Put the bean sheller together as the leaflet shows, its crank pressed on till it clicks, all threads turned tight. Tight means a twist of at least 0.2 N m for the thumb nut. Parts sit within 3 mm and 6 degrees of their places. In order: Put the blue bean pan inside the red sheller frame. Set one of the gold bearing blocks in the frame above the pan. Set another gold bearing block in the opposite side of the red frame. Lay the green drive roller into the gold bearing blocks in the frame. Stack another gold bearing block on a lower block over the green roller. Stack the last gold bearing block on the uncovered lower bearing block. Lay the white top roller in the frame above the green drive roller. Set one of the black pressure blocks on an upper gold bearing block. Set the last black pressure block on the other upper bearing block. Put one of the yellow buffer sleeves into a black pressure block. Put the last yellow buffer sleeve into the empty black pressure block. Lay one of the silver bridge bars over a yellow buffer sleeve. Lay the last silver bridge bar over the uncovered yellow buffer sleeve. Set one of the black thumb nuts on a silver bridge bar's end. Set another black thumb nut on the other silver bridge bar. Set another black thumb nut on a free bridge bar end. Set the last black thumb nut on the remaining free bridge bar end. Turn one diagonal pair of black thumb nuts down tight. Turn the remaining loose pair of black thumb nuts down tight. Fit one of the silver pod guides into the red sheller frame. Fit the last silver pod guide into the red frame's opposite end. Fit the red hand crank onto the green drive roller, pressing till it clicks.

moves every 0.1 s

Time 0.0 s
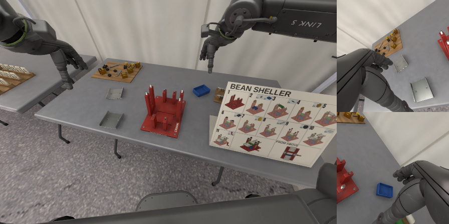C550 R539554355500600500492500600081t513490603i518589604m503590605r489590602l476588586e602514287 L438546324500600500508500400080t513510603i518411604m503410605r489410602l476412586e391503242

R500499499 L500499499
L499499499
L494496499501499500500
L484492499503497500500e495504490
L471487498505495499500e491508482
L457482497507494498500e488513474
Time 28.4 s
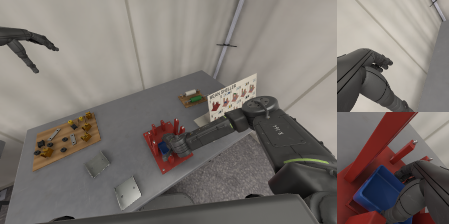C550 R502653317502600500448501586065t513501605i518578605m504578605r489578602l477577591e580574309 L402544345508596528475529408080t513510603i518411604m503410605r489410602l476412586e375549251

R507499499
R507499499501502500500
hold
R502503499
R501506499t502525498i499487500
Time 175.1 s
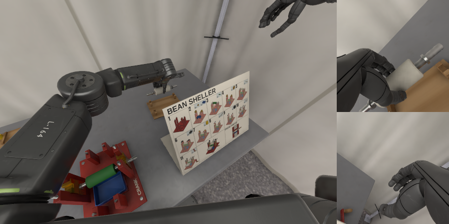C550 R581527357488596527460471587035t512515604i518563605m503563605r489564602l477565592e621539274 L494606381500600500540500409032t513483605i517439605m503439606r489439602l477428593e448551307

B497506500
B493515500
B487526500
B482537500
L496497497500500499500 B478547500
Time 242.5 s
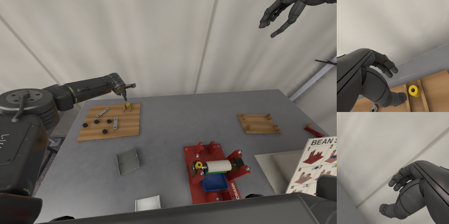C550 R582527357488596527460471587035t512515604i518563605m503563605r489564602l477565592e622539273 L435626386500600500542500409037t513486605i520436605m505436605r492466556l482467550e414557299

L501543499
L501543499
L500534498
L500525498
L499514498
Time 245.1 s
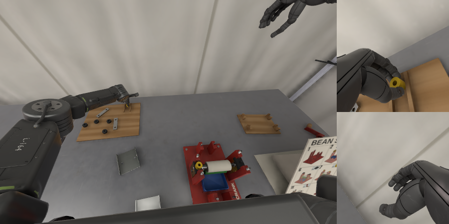C550 R582527357488596527460471587035t512515604i518563605m503563605r489564602l477565592e622538273 L435640386500600500542500409014t513476605i520449605m505449606r492466552l482467547e418566299

L499460499r500500498l500500498e491476500
L499458498
L499468498t500489497r500500498l500499498
hold
hold
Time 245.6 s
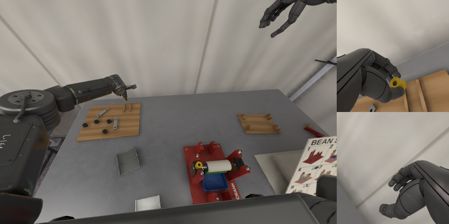C550 R582527357488596527460471587035t512515604i518563605m503563605r489564602l477565592e622538273 L435626386500600501542501409014t513476605i520449605m505449605r492466550l482466545e414558299

L500498499t499489497r500499498l500499498
hold
hold
hold
Li499504499m500507497r499499499
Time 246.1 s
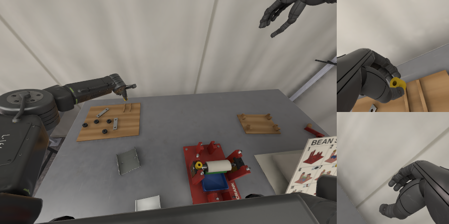C550 R582527357488596527460471587035t512515604i518563605m503563605r489564602l477565592e622538273 L435626386500600500542500409014t513476605i520449605m505449605r492465548l482465543e414557299

hold
L500499498
hold
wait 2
B500500499
B498499492
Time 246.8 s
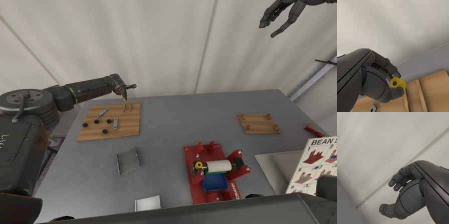C550 R582527357488596527460471587035t512515604i518563605m503563605r489564602l477565592e622538273 L435626386500600500542500409014t513476605i520449605m505449605r491465547l482465543e414557299

B494499478
B489498461
B485497446
B482496435
B480496429
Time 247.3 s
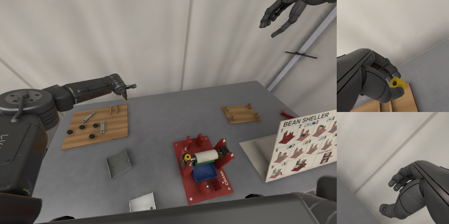C550 R582527357488596527460471587035t512515604i518563605m503563605r489564602l477565592e622538272 L435626386500600500542500409014t513476605i520449605m505449605r491465547l482465543e414557298

B479497426
B480497428
B482497433
B484497443
B488497456
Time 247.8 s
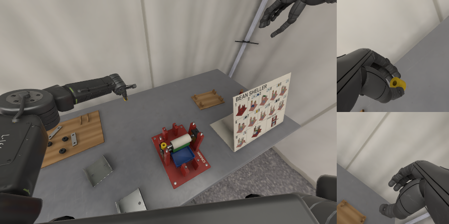C550 R582527357488596527460470587035t512515604i518563605m503563605r489564602l477565592e621538273 L435625386500600500542500409014t513476605i520449605m505449605r491465547l482465543e413557299

B492498473
Lt499489497m500508496r500499500 B497499489
hold
hold
hold
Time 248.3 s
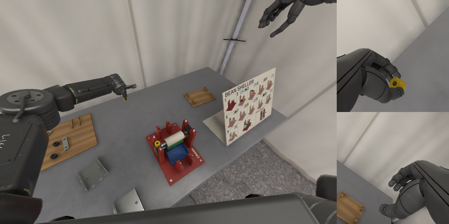C550 R581527358488596527459471587035t512515604i518563605m503563605r489564602l477565592e622538273 L435626386500600500542500409014t512476605i520449605m505449605r491464547l482465543e414557299

hold
hold
hold
hold
L502498497500501500500
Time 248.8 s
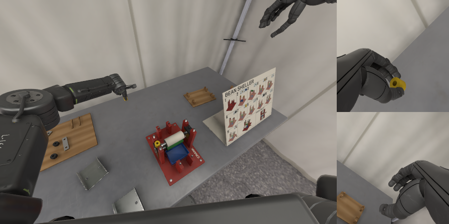C550 R582527357488596527460471587035t512515604i518563605m503563605r489564602l477565592e622538273 L435626386500600500542500409014t512476605i520449605m505449605r491464547l482465543e414557299

L515488488500507500500
L529477477500515500500
L541469469500521500500
L547466465500524500500t500488496i499505498m500509496
L549465463500525499500t500486496e487478492
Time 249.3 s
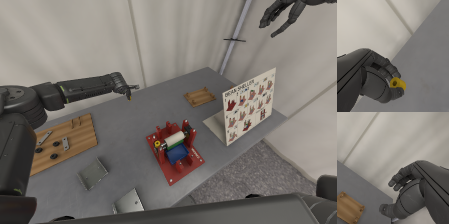C550 R582527357488596527460471587035t512515604i518563605m503563605r489564602l477565592e622538273 L446618378500600501524501403014t512476605i520450605m505449605r491464547l482465543e408552296

L549464463500525499500t500484495i498506498m500510495e490478493
L549464463500525499500e493478494
L549465463499525500500e497480496
L550466463499525500500i499506498e501480498
L550468463499525499500
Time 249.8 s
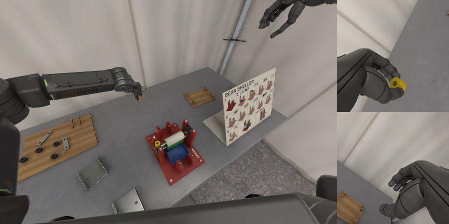C550 R582527357488596527460471587035t512515604i518563605m503563605r489564602l477565592e622539273 L465604364500600501491501400014t512476604i519449605m506449605r491464547l482465543e405544293

L551471462500525499500
L552475461500525499500
L553480461500525500500
L554484460499525500500
L555488460499525500500e519490510
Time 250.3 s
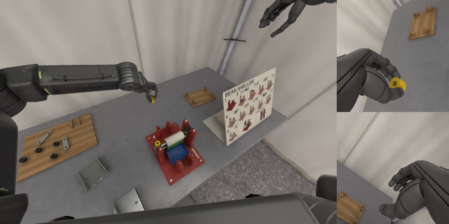C550 R582527357488596527460471587035t512515604i518563605m503563605r489564602l477565592e622538273 L486595349500600501458501409014t512476604i520450605m506449605r491464547l482465543e408538295

L555492459499525499500t502485495
L556496459500525499500
L556498458500525499500
L556499458500524499500
L556500458499524499500e534498514
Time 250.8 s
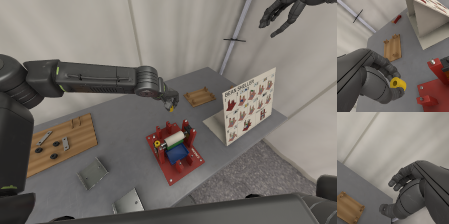C550 R582527357488596527460471587035t512515604i518563605m503563605r489564602l477565592e622538273 L506593335500600501432501426014t513476604i520450605m506449605r491464547l482465543e419537300

L554503459499523499500
L550508462500522500500
L536520472500516500500
L521530483500510499500t500487497i499504499m499509496
L508526492t500485496i499505498
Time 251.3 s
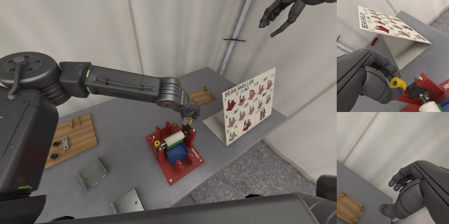C550 R581527357488596527460471587035t512515604i518563605m503563605r489564602l477565592e621538273 L526598320500600500414500449014t513476604i520449605m506449605r491464547l482465543e431539305

L501516497t500489498i499503499m499508497
hold
hold
Lt500488497
hold
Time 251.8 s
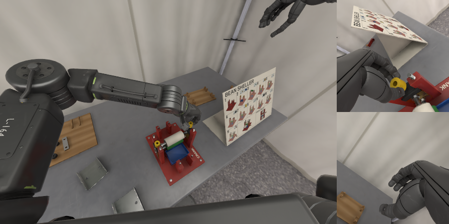C550 R582527357488596527460471587035t512515604i518563605m503563605r489564602l477565592e621538273 L527602319501600500413501451015t513477605i520449605m506449605r491464547l482465543e432542305

hold
hold
L498499500
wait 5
L500500499
hold
hold
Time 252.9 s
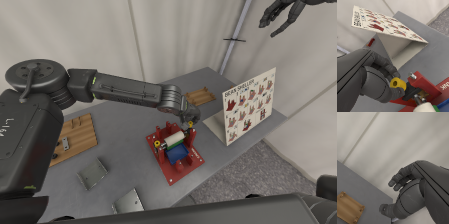C550 R582527357488596527460471587035t512515604i518563605m503563605r489564602l477565592e621538273 L527602320501600500413501451015t513477605i520449605m506449605r491464547l482465543e432542305

L500503499
L499507499
L499511499
L499512498
L499513498
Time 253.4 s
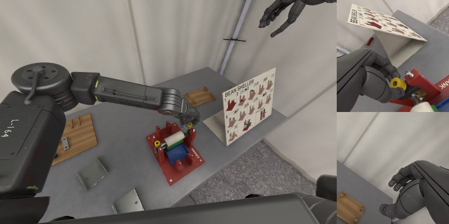C550 R582527357488596527460471587035t512515604i518563605m503563605r489564602l477565592e621538273 L527605320501600500413501451015t513477605i520449605m506449605r491464547l482465543e432544305

L499512499t499488497i500503500
L499509499
hold
hold
Lt500487497i499503499m499509496
Lt500486496
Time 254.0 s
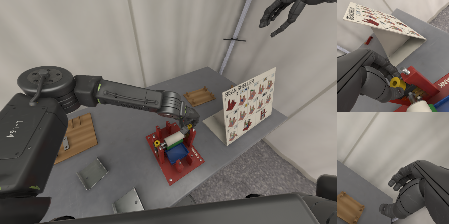C550 R582527357488596527460471587035t512515604i518563605m503563605r489564602l477565592e621538273 L527608320501600500413501451014t512476605i520450606m505449605r491464547l482465543e432546306

Lt500484495i499505498m499510495
Lt500492498i500502499m500505498
Lt500501500i501500500m501500500
Li500499500m501499500
Lt500502500i500498500m500498500
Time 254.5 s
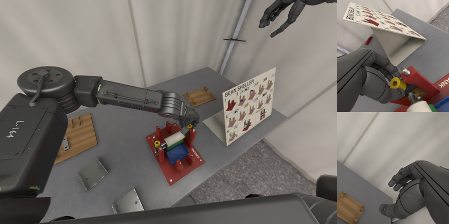C550 R582527357488596527460471587035t512515604i518563605m503563605r489564602l477565592e621538273 L527608320501600500413501451017t512478605i521449606m506448605r491464547l482465543e432546306

Lt500502500i499497500m500498500
Lt500503500i500497500m500497500
Lt500507500i500490500m500491500r500502502l500501503
Lt501504500r500502503
Li500494500r500502505l500502505
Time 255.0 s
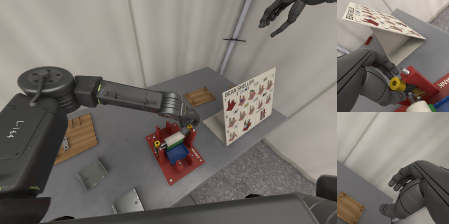C550 R581527357488596527460471587035t512515604i518563605m503563605r489564602l477565592e621538273 L527608320501600500413501451032t512484605i520439606m506439605r491466549l481466545e432546306

Lr500500504l500500503
Lr500500503l500500503
Lt500499500l501500501
L499489499r500500502l501500501
L499470499l501500501e501479498
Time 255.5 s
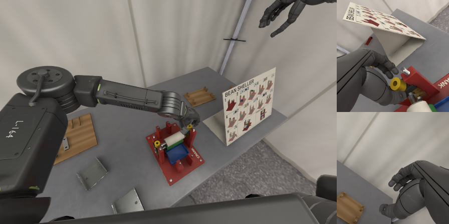C550 R582527357488596527460471587035t512515604i518563605m503563605r489564602l477565592e621538273 L527608320501600500413501451032t513483605i520438606m506438605r491466553l482467548e432546306

L490458499r500500502e490471494
L472458498500499500500e473471488
L452470497l500501501e456481482
L436483497e442490475
L428492498500498501500
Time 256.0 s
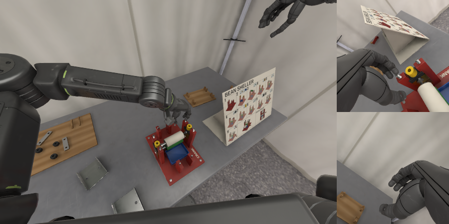C550 R581527357488596527460471587035t512515604i518563605m503563605r489564602l477565592e621538273 L512595320502600500414501450032t513483605i520438606m506438605r491466555l482467550e420537301

L424498498
L423500497499498501500
L422500497
L422500497499498500500e442507446
L422500497500498501500
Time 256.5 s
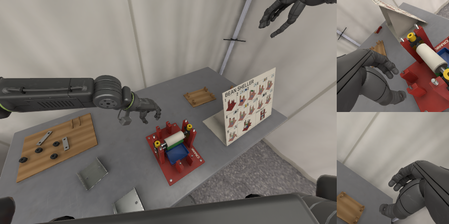C550 R582527357488596527460471587035t512515604i518563605m503563605r489564602l477565592e622539273 L482594319501600500415501447032t513483605i520438606m506438605r491466555l482467550e395539284

L422501497500498501500
L422502497500498501500
L422505497t500503500i500498500m500498500
L422508497500498501500
L423512497
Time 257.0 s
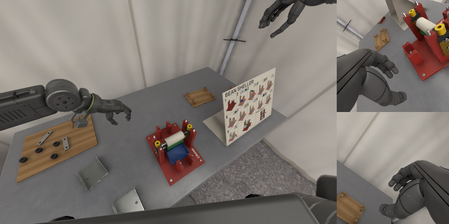C550 R582527358488596527460471587035t512515604i518563605m503563605r489564602l477565592e622539273 L452596319501600500416501445036t513485605i520437606m506436605r491466555l482467550e378545260

L423515497500498501500
L424519497
L425522497499498501500
L426525497499498501500
L427526497
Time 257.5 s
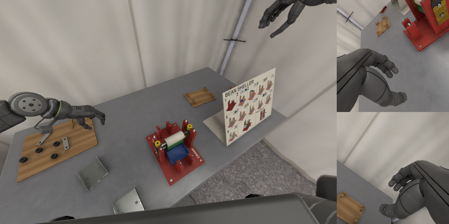C550 R582527358488596527460471587035t512515604i518563605m503563605r489564602l477565592e622539274 L423604319501600500418501443037t513486605i520436606m506436605r491466555l482467550e373551242

L428527498500498501500
L428528497500498501500
L429528497500498501500
L428528497500498501500
L429527498500498501500
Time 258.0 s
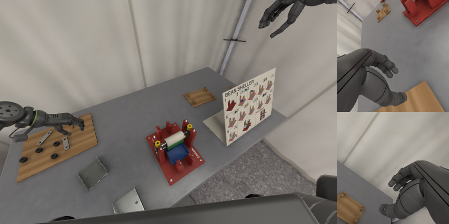C550 R582527358488596527460471587035t512515604i518563605m503563605r489564602l477565592e622539274 L397614319501600500419500442037t513486605i520436606m506436605r491466555l482467550e372553236

L429527498
L429527498500498501500e501502518
L429528498e503503525
L441523498501498502500e503503525
L462514499
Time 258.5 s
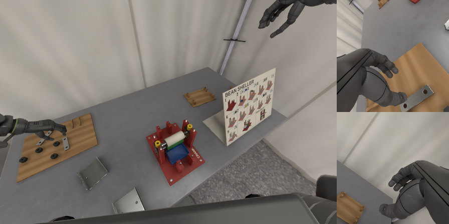C550 R582527358488596527460471587035t512515604i518563605m503563605r489564602l477565592e622538273 L368626318501600500420501439037t513486605i520436606m506436605r491466555l482467550e373555242

hold
hold
L499499499
hold
L501502499
L502516499499500500500
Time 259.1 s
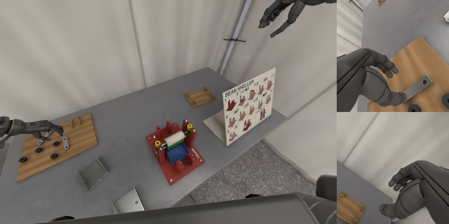C550 R582527358488596527460471587035t512515604i518563605m503563605r489564602l477565592e622538274 L365626318499600500421500439037t513486605i520436606m506436605r491466555l482467550e374555244

L503532499
L503541499
L502541499
L501533499
L500525499
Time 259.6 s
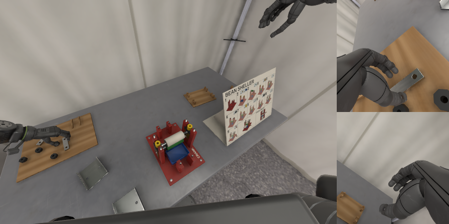C550 R582527358488596527460471587035t512515604i518563605m503563605r489564602l477565592e622538273 L366640318500600499421499439037t513486605i520436606m506436605r491466555l482467550e375560250

hold
L501507499
hold
Lt500495500i500504500m500503500
Lt500493500i500506500m500505500
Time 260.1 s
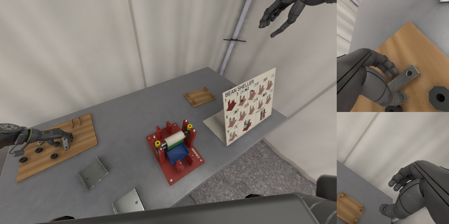C550 R582527358488596527460471587035t512515604i518563605m503563605r489564602l477565592e622538274 L366644318500600500421499439035t513485605i520437605m506437605r491466555l482467550e376561252

hold
Lt500494500i500506500m500505500
Lt500494500i500506500m500505500
Li500506500m500505500
Lt500494500i500507500m500505500
